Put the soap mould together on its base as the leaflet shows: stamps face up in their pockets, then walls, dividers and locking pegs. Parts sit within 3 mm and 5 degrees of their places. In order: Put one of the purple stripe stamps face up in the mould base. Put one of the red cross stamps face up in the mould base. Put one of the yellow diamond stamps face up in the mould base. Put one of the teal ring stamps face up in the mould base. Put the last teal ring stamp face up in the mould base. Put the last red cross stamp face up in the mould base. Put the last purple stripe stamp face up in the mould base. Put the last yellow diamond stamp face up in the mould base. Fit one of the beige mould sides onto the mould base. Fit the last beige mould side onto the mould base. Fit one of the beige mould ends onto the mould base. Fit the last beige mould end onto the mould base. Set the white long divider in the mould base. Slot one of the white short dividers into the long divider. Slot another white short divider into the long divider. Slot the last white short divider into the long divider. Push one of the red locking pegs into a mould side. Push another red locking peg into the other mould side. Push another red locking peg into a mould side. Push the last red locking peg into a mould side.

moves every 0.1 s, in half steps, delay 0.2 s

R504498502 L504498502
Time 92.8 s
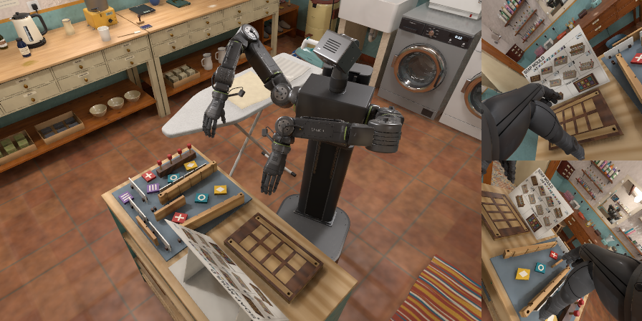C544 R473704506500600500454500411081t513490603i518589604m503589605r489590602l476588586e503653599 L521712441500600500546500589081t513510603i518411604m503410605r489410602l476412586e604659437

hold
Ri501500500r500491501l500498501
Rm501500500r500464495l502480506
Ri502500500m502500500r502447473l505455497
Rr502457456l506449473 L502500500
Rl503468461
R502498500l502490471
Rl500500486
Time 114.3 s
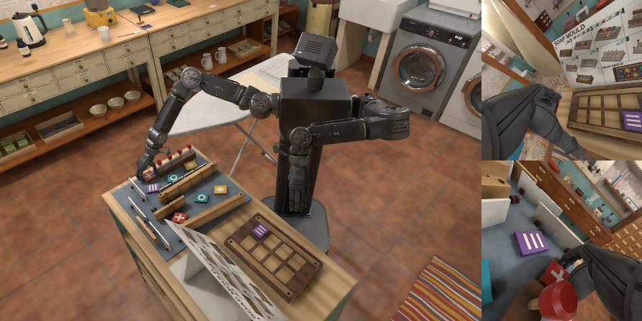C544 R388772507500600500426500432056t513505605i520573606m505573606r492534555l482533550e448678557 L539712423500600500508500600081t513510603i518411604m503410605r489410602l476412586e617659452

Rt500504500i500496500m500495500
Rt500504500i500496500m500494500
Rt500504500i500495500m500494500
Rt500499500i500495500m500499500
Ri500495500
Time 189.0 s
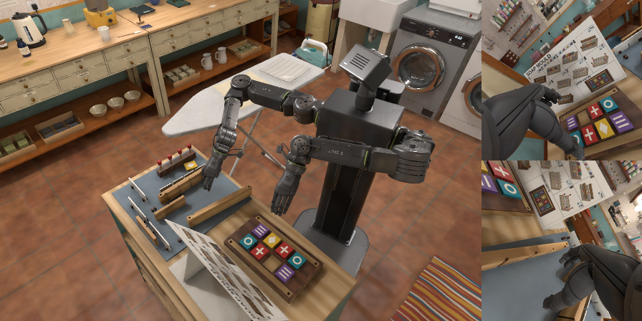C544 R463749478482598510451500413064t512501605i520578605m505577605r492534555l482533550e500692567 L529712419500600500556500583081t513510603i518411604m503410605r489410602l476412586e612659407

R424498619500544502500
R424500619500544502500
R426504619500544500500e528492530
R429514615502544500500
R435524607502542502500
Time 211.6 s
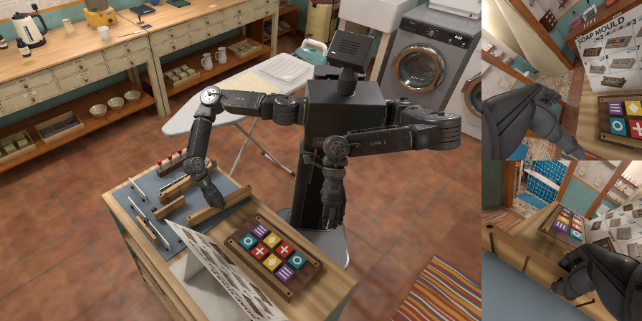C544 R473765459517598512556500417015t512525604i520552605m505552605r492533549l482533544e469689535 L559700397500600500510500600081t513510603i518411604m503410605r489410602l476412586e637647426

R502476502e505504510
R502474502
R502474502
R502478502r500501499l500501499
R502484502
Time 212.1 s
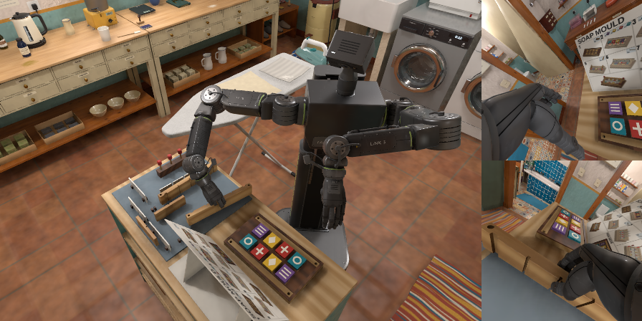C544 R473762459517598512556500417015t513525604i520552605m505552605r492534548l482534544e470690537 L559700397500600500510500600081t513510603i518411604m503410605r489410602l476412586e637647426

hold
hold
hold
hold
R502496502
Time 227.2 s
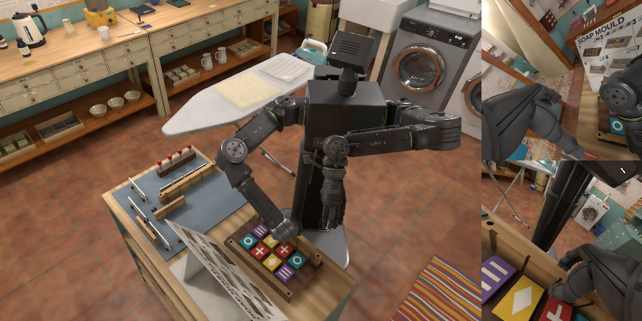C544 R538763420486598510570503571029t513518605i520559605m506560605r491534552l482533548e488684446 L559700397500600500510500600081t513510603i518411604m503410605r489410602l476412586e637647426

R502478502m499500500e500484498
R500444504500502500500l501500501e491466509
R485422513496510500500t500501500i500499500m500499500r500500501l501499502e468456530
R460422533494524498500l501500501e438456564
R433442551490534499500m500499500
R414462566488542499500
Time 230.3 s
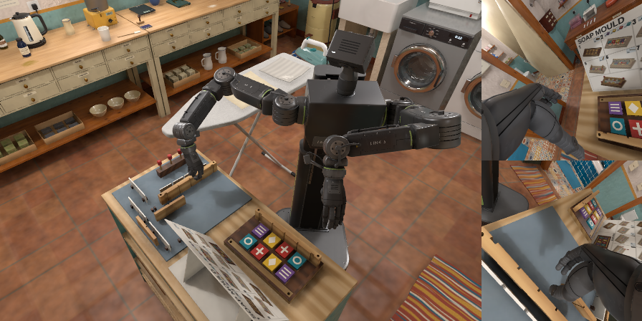C544 R442750489467594507565528430026t513520605i520558605m505559605r491534555l482532550e483680556 L559700397500600500510500600081t513510603i518411604m503410605r489410602l476412586e637646426

R491514511500508504500
R498506504
hold
hold
hold
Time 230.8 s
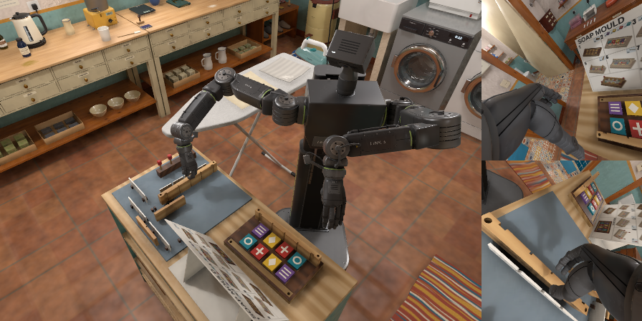C544 R437754493465593510558530425026t513520605i520558605m505559605r491534555l482532550e483681557 L559700397500600500510500600081t513510603i518411604m503410605r489410602l476412586e637646426

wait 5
R502498500
hold
hold
R502512500
R502524500
R502528500
R502524502
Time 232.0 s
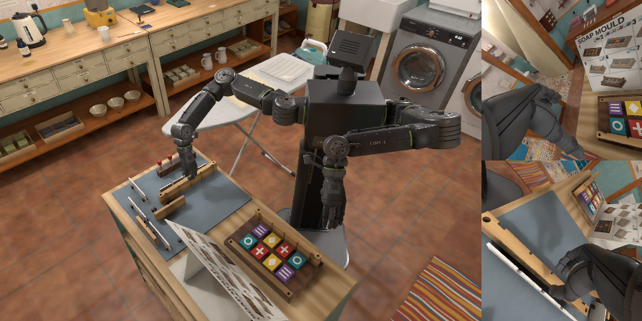C544 R437755492465593510558530425026t513520605i520558605m505559605r491534555l482532550e482681556 L559700397500600500510500600081t513510603i518411604m503410605r489410602l476412586e637646426

R504522502500498500500
R504522502
R504520500
R504518500
R504514498
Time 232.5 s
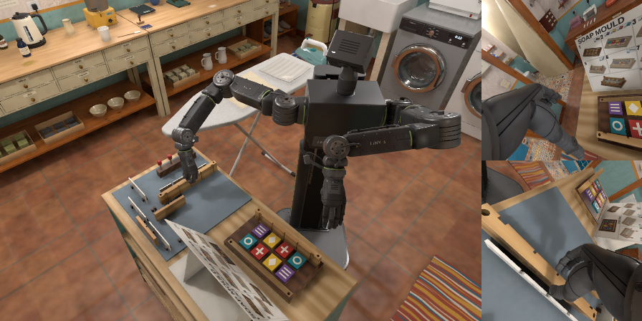C544 R438761492465593510559530425026t513520605i520558605m505559605r491534555l482532550e481683555 L559700397500600500510500600081t513510603i518411604m503410605r489410602l476412586e637646426

R506512498
R508510497498498498500
R508508497496496496500
R508506497494494494500
R508506497491492493500
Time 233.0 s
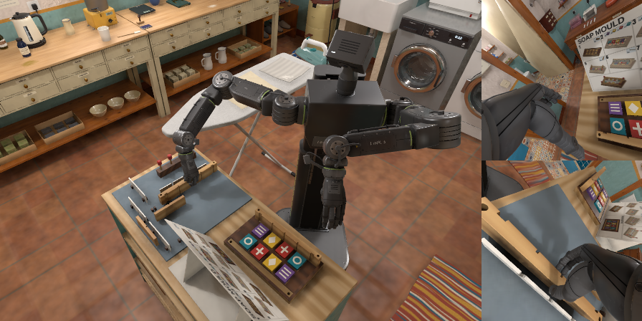C544 R438763491465593509560529425027t512520605i520558605m505559605r491534555l482532550e481684554 L559700397500600500510500600081t513510603i518411604m503410605r489410602l476412586e637646426

R508508497491492491500
R508508497489492491500t500501500
hold
hold
hold
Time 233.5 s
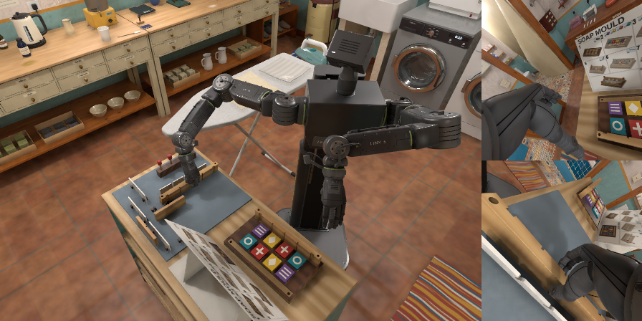C544 R439765490470595502565522427026t513520605i520558605m505559605r491534555l482532550e481688554 L559700397500600500510500600081t513510603i518411604m503410605r489410602l476412586e637646426

Rt500503500i500497500m500497500
Rt500505500i500495500m500495500
Rt500505500i500501500m500500499
Rt500505500i500502500m500502500
Rt500503499i500498499m500497499
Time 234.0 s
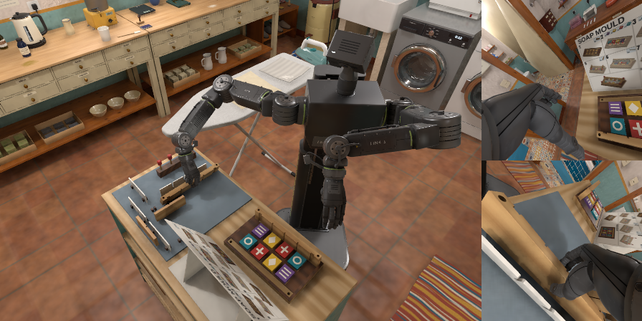C544 R440765490471596501565521427019t513524605i520556605m505556605r491534555l482532550e481688554 L559700397500600500510500600081t513510603i518411604m503410605r489410602l476412586e637646426

Rt501510496i499492498m500492498r500500499l500501499
Rt502517493i498488497m500488496r500500498l501500498
Rt502520493l501500498
Ri499491498r500500498l501500498
Rt502519493r500500498l501500498
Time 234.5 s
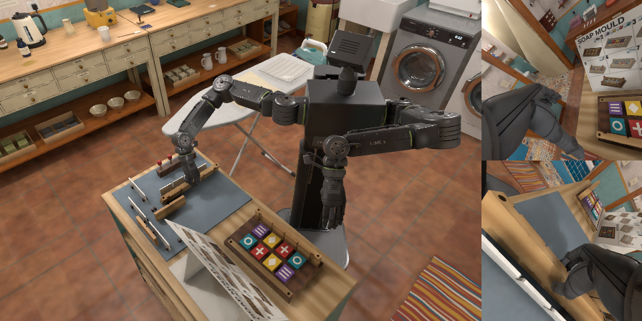C544 R440765490471596501565521427015t513526604i519554605m506555605r491534553l482533548e481688554 L559700397500600500510500600081t513510603i518411604m503410605r489410602l476412586e637646426

Rr500500498
Rr500500498l500500498
R502498502
Rr500500498l500500498
hold
Rr500501498l500501499
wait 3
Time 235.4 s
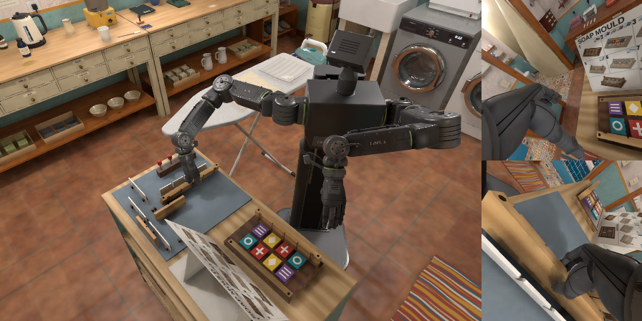C544 R440765490471596501565521427015t513527604i520554605m506555605r492535548l482534544e481688554 L559700397500600500510500600081t513510603i518411604m503410605r489410602l476412586e637646426

R502494502r500501499l500501499
R502488502
R502480502
R502474502
R502474502
R502474502
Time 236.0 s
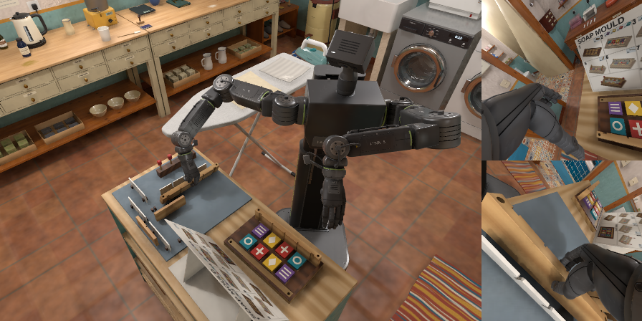C544 R439763490471596501565521427015t513527604i520554605m506555605r492536548l482535543e481687555 L559700397500600500510500600081t513510603i518411604m503410605r489410602l476412586e637646426

R502480502
hold
hold
hold
hold
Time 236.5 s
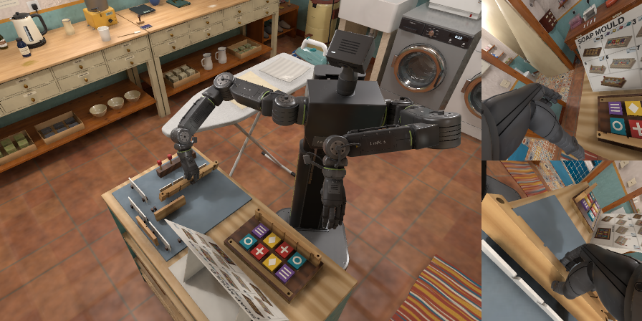C544 R439760490471596501565521427015t513527604i520554605m506555605r492536548l482535543e482686555 L559700397500600500510500600081t513510603i518411604m503410605r489410602l476412586e637646426

hold
hold
hold
hold
R504456502
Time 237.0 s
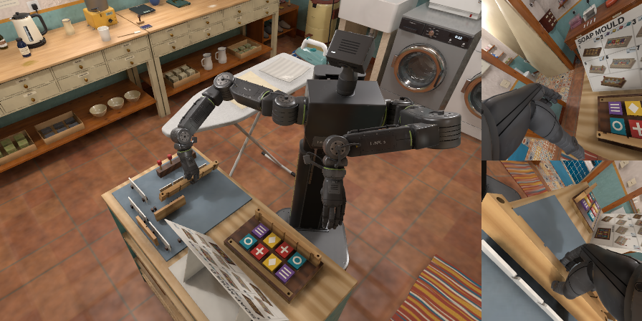C544 R439760490471596501565521427015t513527604i520554605m506555605r492536548l482535543e482686555 L559700397500600500510500600081t513510603i518411604m503410605r489410602l476412586e637646426

R504416502
R504386502
R502378502
R502382502
R500392502e504450500
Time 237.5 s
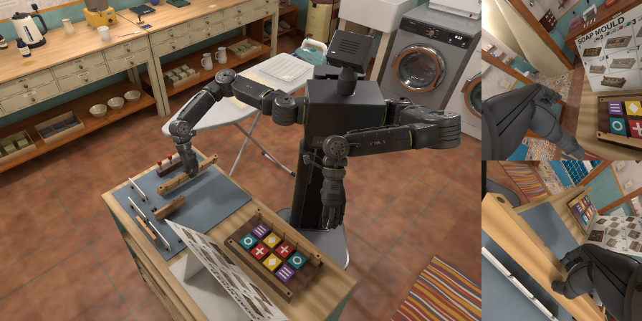C544 R440746490470596501565521427015t513527604i520554605m506555605r492536548l482535543e484681558 L559700397500600500510500600081t513510603i518411604m503410605r489410602l476412586e637646426

R502406502e506440500
R502420502e504436494
R504444500
hold
hold
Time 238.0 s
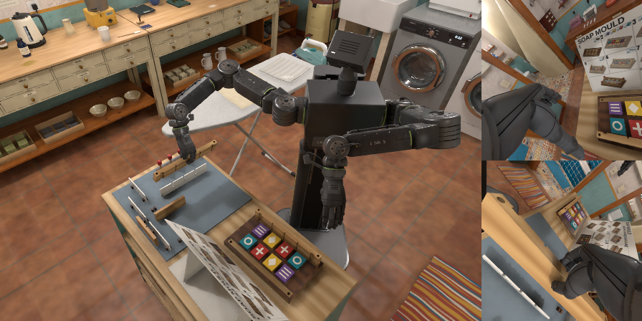C544 R440728490471596501565521427015t513527604i520554605m506555605r492536548l482535543e485671558 L559700397500600500510500600081t513510603i518411604m503410605r489410602l476412586e637646426

hold
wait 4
R502496502
Rt502517494m499490496r500501499
hold
hold
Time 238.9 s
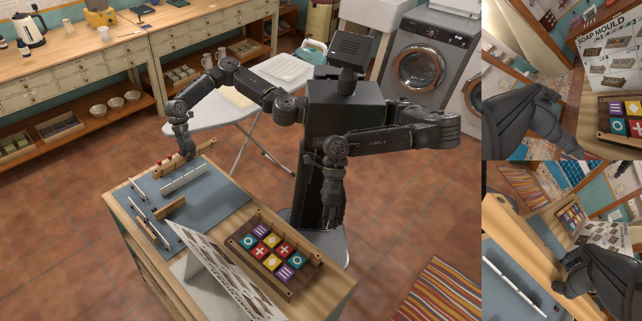C544 R440727490471596501565521427015t513527604i520554605m506555605r492536548l482535543e485670558 L559700397500600500510500600081t513510603i518411604m503410605r489410602l476412586e637646426

B499500503
B498500510
R504496504 B496499521
B493498533
B490498544
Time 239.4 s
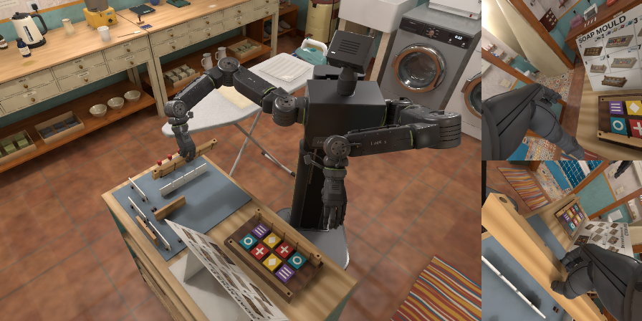C544 R440727488471596500567521428015t513527604i520554605m505554605r492537547l482535543e484670556 L561700397500600500508500600081t513510603i518411604m503410605r489410602l476412586e640646428

B488498554
B487497562
B485496569
B484496575
B483496579
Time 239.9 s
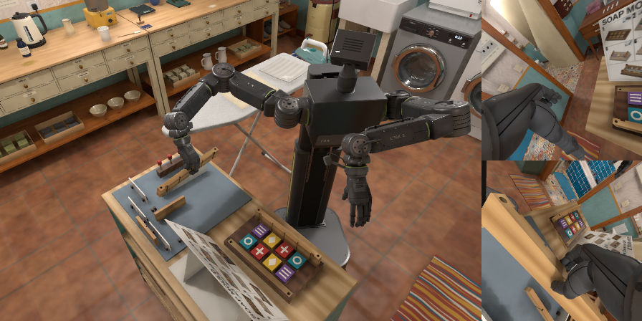C544 R447726466471596495579521442015t513527604i520554605m505554605r492537547l482535543e478670539 L583699399500600500489500599081t513510603i518411604m503410605r489410602l476412586e656646446

B483496581
B483496581
B483496579
Rt497518493i499489496m499493497 B484496576
Rt492518494m500496498 B485496571
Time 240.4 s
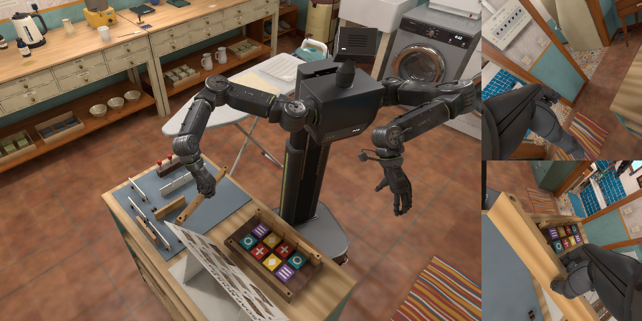C544 R466726435474596487592521467015t518526604i520555606m505552604r492537547l482535543e474670514 L615700410500600500461500592081t513510603i518411604m503410605r489410602l476412586e671646476

Rt489518493i499487496m500498499 B486497564
Rt495518493i499490497m500494498 B488497556
Rt502518494i499492498m499490497 B490498547
Rt506517494i499493498m499489496 B492498537
B494499526
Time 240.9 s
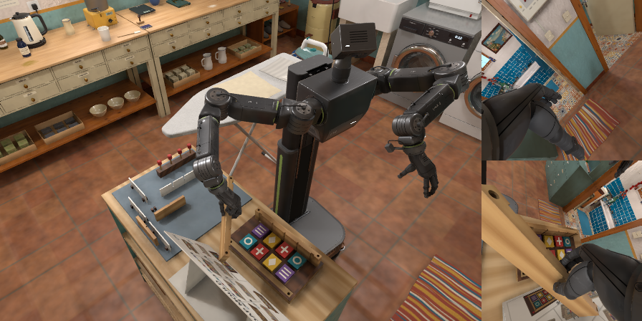C544 R487726414478596481597521490015t508527604i520553605m505556605r492537547l482535543e476670494 L638700425500600500440500580081t513510603i518411604m503410605r489410602l476412586e677646501

R500498502500500500500 B497499514
hold
hold
hold
hold
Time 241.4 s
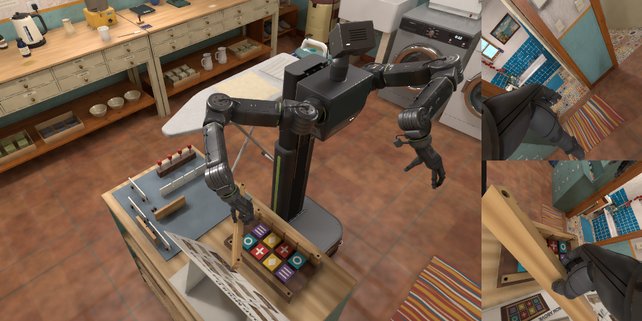C544 R494727410479596480598521496015t512526604i520554605m505554605r492537547l482535543e477670489 L644700430500600500435500576081t513510603i518411604m503410605r489410602l476412586e677646507

hold
hold
R500496504
hold
hold
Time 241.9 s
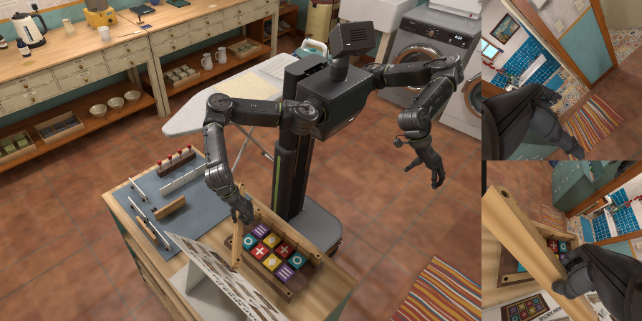C544 R494727410479596480598521496015t512526604i520554605m505554605r492537547l482535543e477670490 L644700430500600500435500576081t513510603i518411604m503410605r489410602l476412586e677646507

R500492504 L500496504
R500482504e500486498 L500484504e498486498
R500464502e500468496 L500468504e498470498
R500448502e500454498 L500448504e498454498
R500432504t503518493i498491497m500491496e500444498 L500434504e498444500
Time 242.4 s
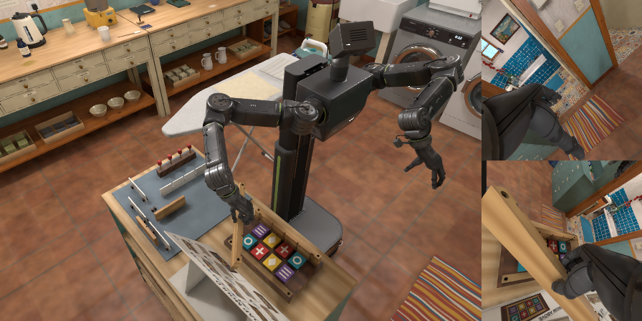C544 R494725410479596480598521496015t512526604i520554605m505554605r492537547l482535543e477668490 L644698430500600500435500576081t513510603i518411604m503410605r489410602l476412586e677644507

R502430504e500442498 L500432504e496440500
R500436504e500444498 L500438504e498442498
R500438504e500442498 L500440504e498442498
R500442502e500442498 L500442504e498444496
R500440504e500442498 L500440504e498442498
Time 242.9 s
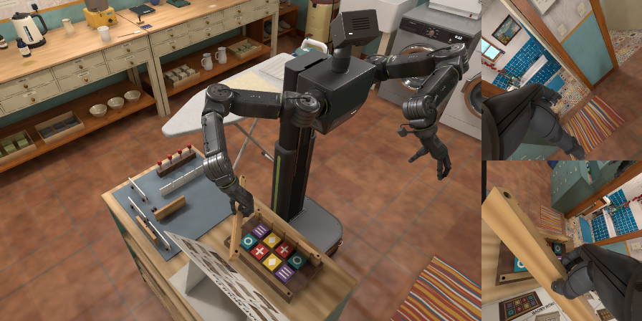C544 R494712410479596480598521496015t513526604i520554605m505554605r492537547l482535543e477657490 L644685430500600500435500576081t513510603i518411604m503410605r489410602l476412586e677633507

R500440504e500444498 L500442504e498444498
R500442504e500444498 L500444504e498444498
R502450504e500446496 L500452504e498448496
R502466504e500458496 L500468504e500460494
hold
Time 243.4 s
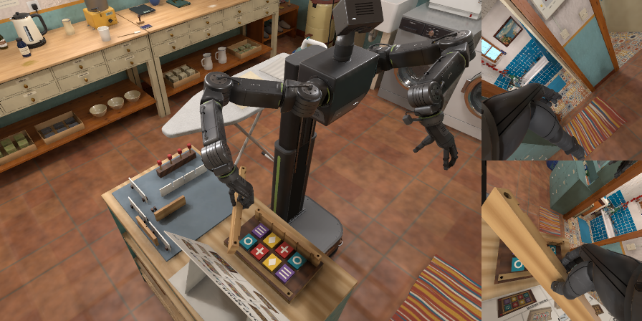C544 R494702410479596480598521496015t513526604i520554605m505554605r492537547l482535543e477645490 L644675430500600500435500576081t513510603i518411604m503410605r489410602l476412586e677622507

hold
R500494502
hold
hold
hold
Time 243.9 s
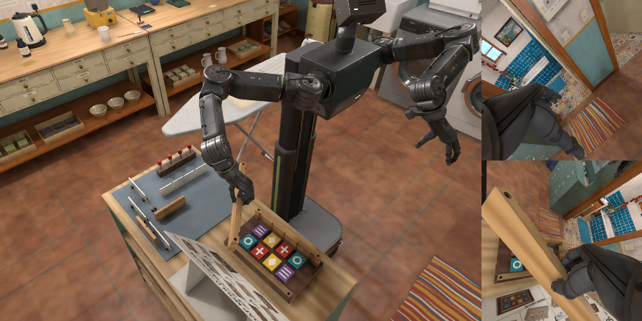C544 R494699409479596480598521496015t513526604i520554605m505554605r492537547l482535543e477642490 L644673430500600500435500576081t513510603i518411604m503410605r489410602l476412586e678619507

B500500499
B502499492
B504498478
B507496462
B509495449
B511494439
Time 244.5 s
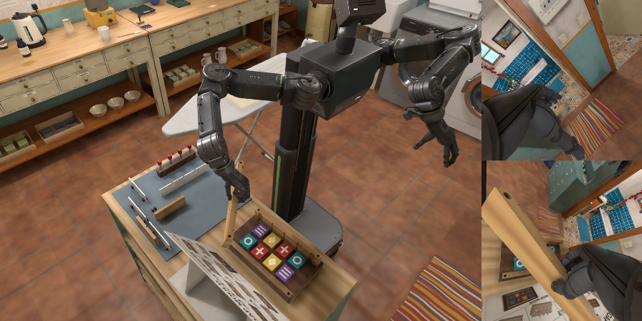C544 R487699413478596481597521491015t513526604i520554605m505554605r492537547l482535543e475642494 L638672426500600500440500580081t513510603i518411604m503410605r489410602l476412586e676619500

L500498502 B512493431
B513492427
B513492426
B513493428
B512494433
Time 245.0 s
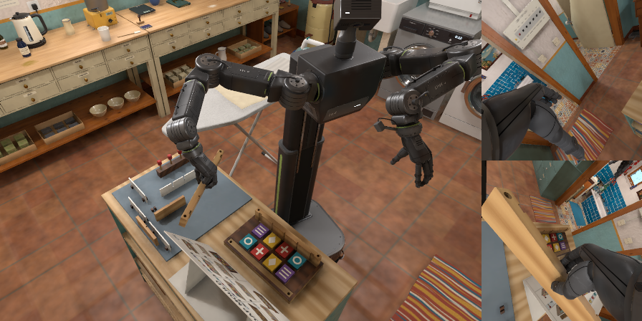C544 R457699436473596488591521464015t513526604i520554605m505554605r492537547l482535543e468642515 L605672406500600500464500593081t513510603i518411604m503410605r489410602l476412586e664619470

B511494442
B508495454
B506497468
Rt501518494 B503499483
hold
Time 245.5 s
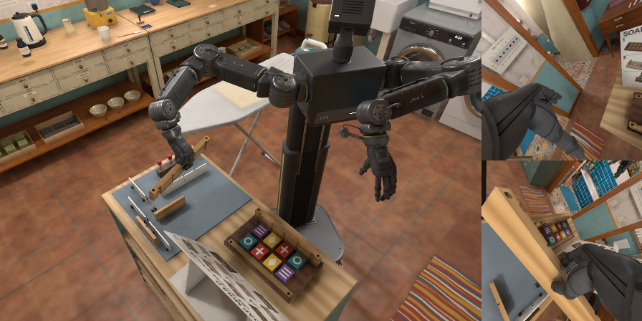C544 R442699453472596492584521450015t513526604i520554605m505554605r492537547l482535543e467642531 L584672399500600500480500598081t513510603i518411604m503410605r489410602l476412586e651619450

hold
hold
hold
hold
hold
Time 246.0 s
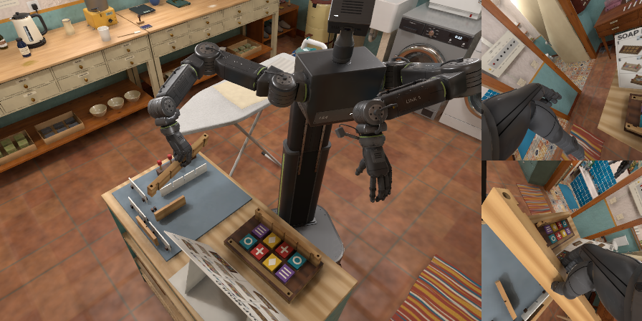C544 R442699454472596493583521449015t512526604i520554605m505554605r492537547l482535543e467642532 L583672399500600500481500598081t513510603i518411604m503410605r489410602l476412586e650619449

R502494504
hold
R504494504
hold
hold
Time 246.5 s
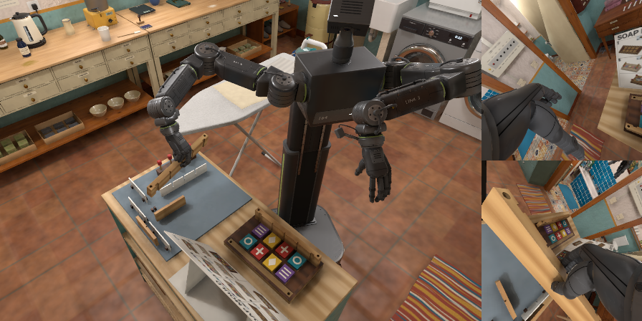C544 R442699454472596493583521449015t512526604i520554605m505554605r492537547l482535543e467642532 L583672399500600500481500598081t513510603i518411604m503410605r489410602l476412586e650619449

B500500501
B497497510
B492493527
B487488545
B485484556
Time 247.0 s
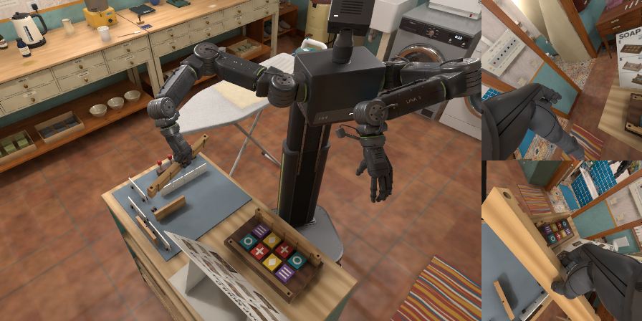C544 R443699450472596492585521452015t512526604i520554605m505554605r492537547l482535543e465642529 L586673400500600500477500597081t513510603i518411604m503410605r489410602l476412586e651619453

B484483560
B484484557
B487487547
B491492531
hold
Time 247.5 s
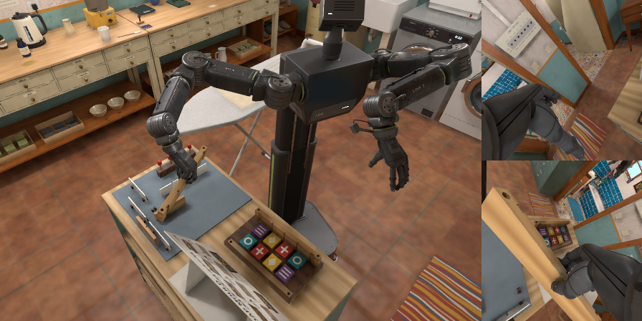C544 R450699430474596486593521470015t512526604i520554605m505554605r492537547l482535543e456642512 L600672409500600500458500591081t513510603i518411604m503410605r489410602l476412586e654619473

hold
hold
hold
hold
hold
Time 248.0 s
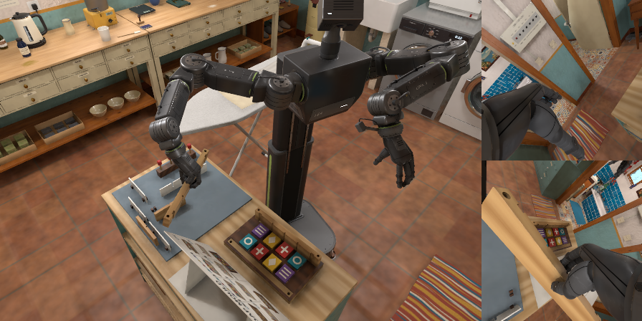C544 R452699428474596486594521472015t512526604i520554605m505554605r492537547l482535543e456642510 L603672410500600500456500590081t513510603i518411604m503410605r489410602l476412586e654619476

hold
hold
hold
hold
hold
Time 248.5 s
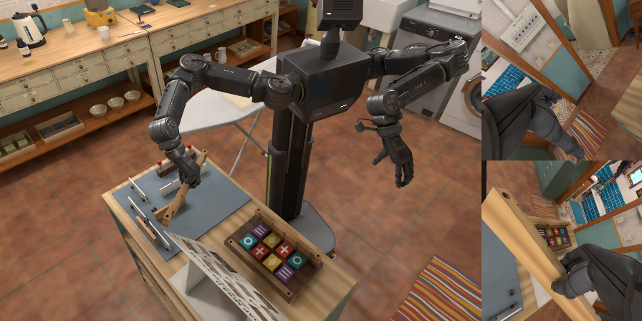C544 R452699428474596486594521472015t512526604i520554605m505554605r492537547l482535543e456642510 L602672410500600500457500590081t513510603i518411604m503410605r489410602l476412586e654619476

hold
R537506514
R574514521
R602522525500498500500
R614526522
